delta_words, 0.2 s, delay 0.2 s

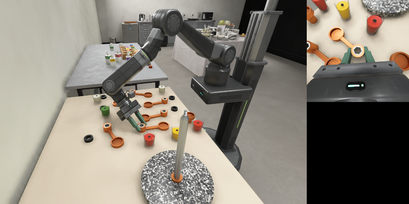R -55 478 572, 59 71 -38, -54 0 -84, 37. Camera 502, 0 51 86, 100 0 0

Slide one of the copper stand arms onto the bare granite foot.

R right 6 up 84 near 11 cw 4 close 12
